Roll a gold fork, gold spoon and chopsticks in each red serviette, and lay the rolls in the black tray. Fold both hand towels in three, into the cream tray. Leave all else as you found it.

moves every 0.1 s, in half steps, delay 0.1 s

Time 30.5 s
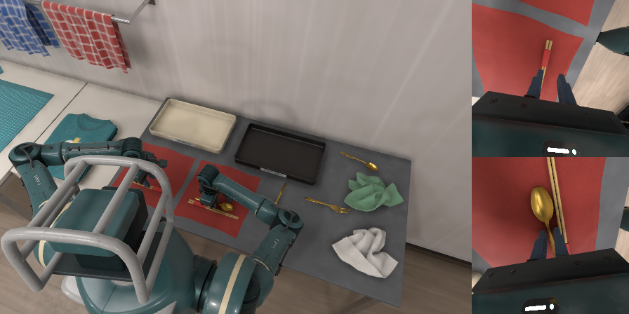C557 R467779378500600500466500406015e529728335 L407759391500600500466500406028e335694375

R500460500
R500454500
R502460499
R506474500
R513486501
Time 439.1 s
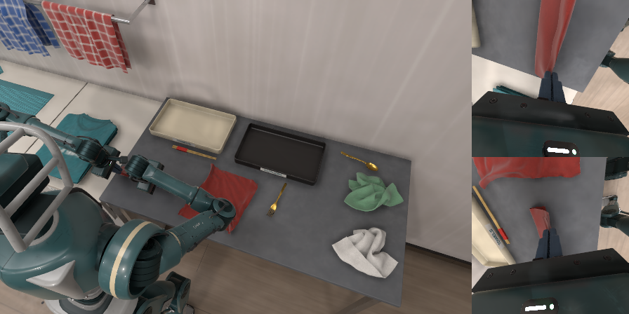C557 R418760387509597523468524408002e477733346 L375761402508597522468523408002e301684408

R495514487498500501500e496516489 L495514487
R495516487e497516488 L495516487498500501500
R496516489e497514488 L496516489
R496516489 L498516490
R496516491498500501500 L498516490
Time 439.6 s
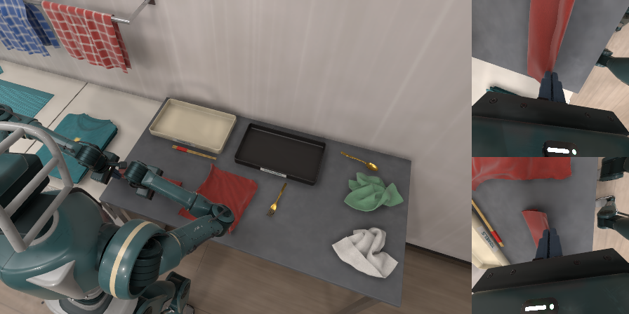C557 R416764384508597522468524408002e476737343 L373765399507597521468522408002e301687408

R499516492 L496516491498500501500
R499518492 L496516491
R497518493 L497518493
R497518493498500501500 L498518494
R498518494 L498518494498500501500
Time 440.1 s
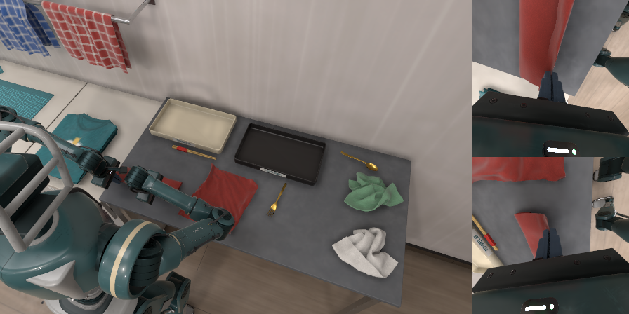C557 R416768382508597521468522408002e476738341 L373769397507598520468522408002e302689409

R498518494 L498518494
R499520496 L499520496
R499520498 L499520498
R499522498 L499522498
R501522497 L499522498
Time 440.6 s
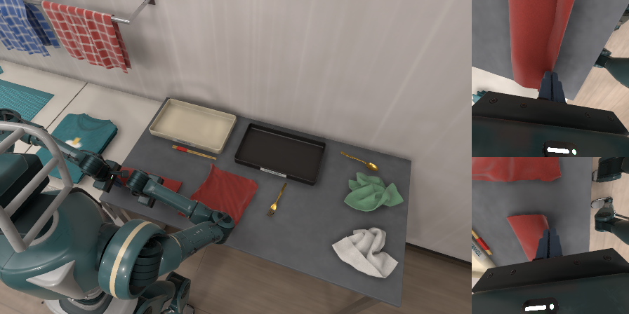C557 R415774381508598520468522408002e476740339 L372775396507598520468521407002e303693409

R501522497 L499522498
R499520498 L499520498
R500516500 L500516500
R500508500 L500508500
hold
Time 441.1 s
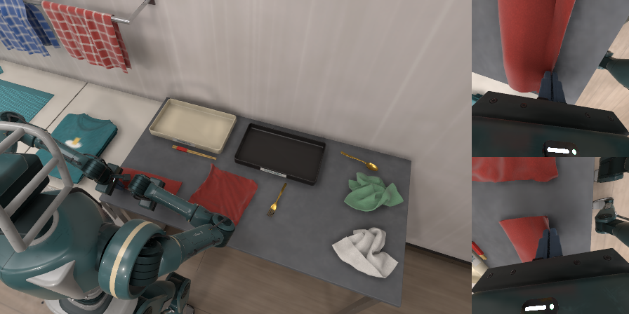C557 R415779381508598520468522408002e477742336 L372780396507598520468521407002e304696409

hold
L498500501
hold
hold
hold
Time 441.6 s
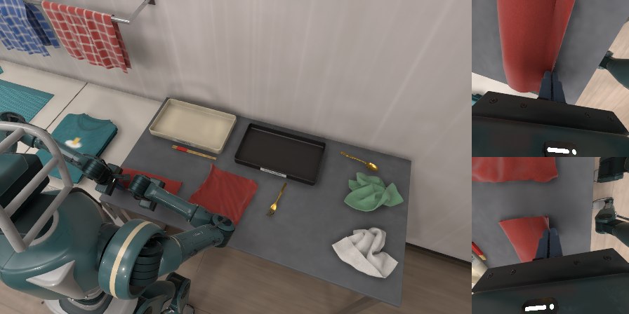C557 R415779381508598520468522408002e477742336 L372780396507598520468521407002e303696409

hold
hold
hold
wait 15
R500500500500500500514 L500500500500500500514
R500500500500500500507 L500500500500500500507
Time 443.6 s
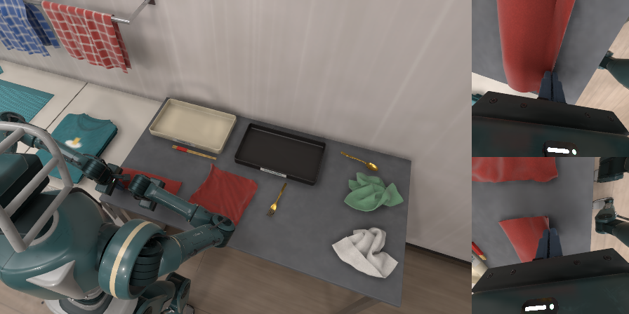C557 R415779381508598520468522408002e477742336 L372780396507598520468521407002e303696409

hold
hold
hold
hold
R500500500500500500505 L500500500500500500505
hold
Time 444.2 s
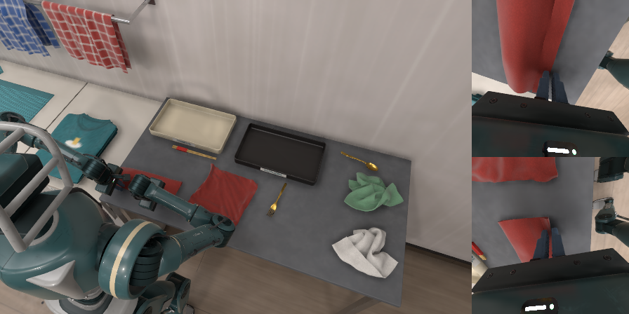C557 R415779381508598520468522408009e477742336 L372780396507598520468521407011e303696409

hold
hold
R499500498 L499500498
R497500493 L497500493
R494500485 L496500484
R493498481e493514488 L495498481e505496502
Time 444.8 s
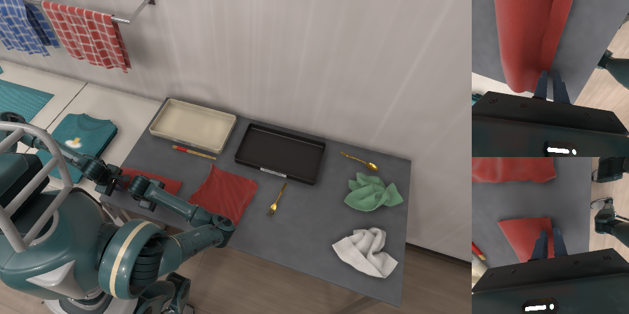C557 R415779380508598520468522408012e477742336 L372780394507598520468521407012e303696409

R492496480e492518484 L492496480
R493496483e493514488 L493494483
R496488491498500501508e495506498 L496486489498500501508
R500474500494500502500 L500472500494500502500
R504462509489500504515 L504462511489500504518
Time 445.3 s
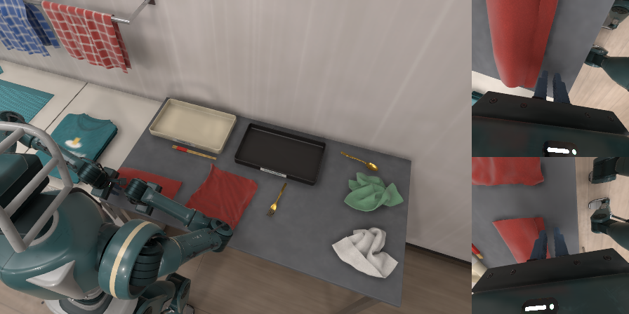C557 R413777376507598519468520408019e475745334 L370777390506598519468520407017e303695409

R505458517485500506500 L507460519485500506500
R511464528487500505511 L509464529487500505511
R522480539488500503500 L506478543489500504500
R530490548488500503512 L503490557488500503512
R539494560489500504500 L501494573488500503500
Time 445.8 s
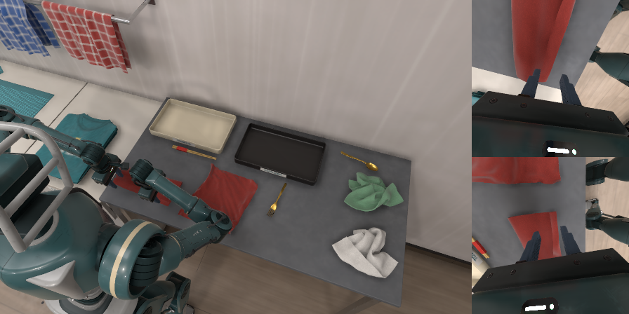C557 R418768385503600506467507406049e474740341 L372769400502600506468506406049e301688408

R543496560491500504513 L498496576491500504513
R541498555494502502500 L497498570494500502500
R528498538496500501500e512476515 L498498550496500501500
R514498518e510482509 L499498524
Re505494502
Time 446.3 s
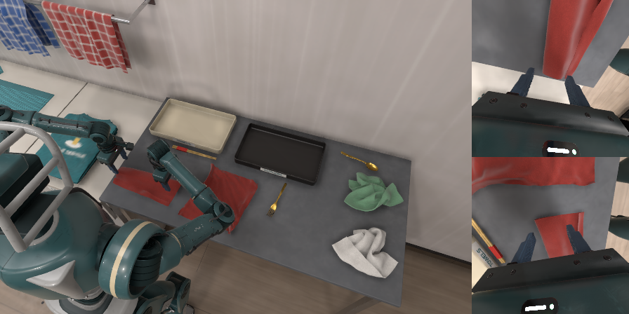C557 R426767396500600500467500405062e476735345 L371768415500600500468500405062e301687408

hold
hold
R506510504 L495510498
R511520511 L489518494e493504498
R511526511 L488524492e496504500
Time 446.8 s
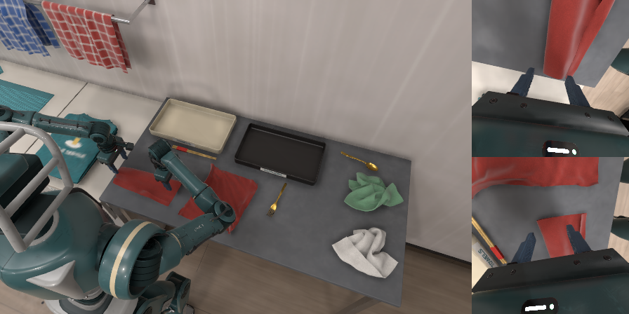C557 R427769397501600500467501405062e477734345 L370770415499600500468500405062e301688408

R510526509 L491526493
R506528504 L494528496
R503528501 L498526501
R500528500 L500526500
R500524500 L500526500
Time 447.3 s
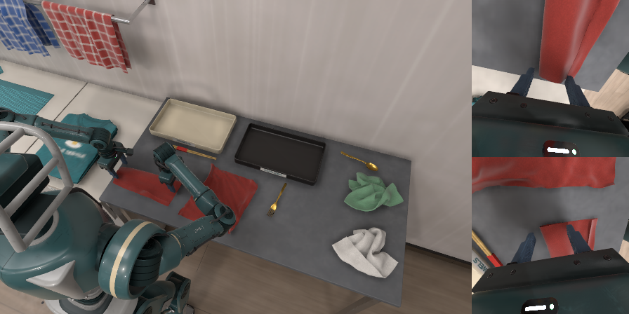C557 R429776399501600500467500405062e477736343 L369777414499600500468500405062e300690408

R500522500 L500524500
R500518500 L500520500
hold
hold
hold
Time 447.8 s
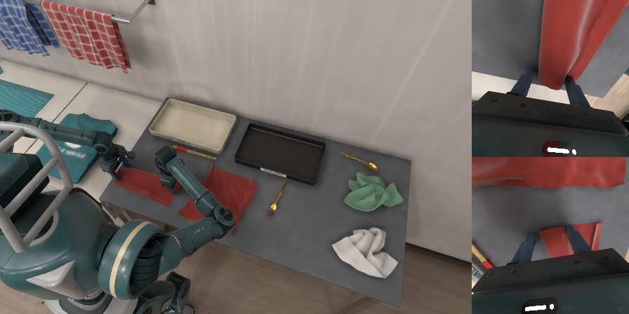C557 R429780399501600500467501405062e477737342 L369781414500600500468500405062e301693408

R500502500500500500497 L500500500500500500497
hold
R500502500500500500497 L500500500500500500497
hold
R500502500502500499497 L500500500500500500497
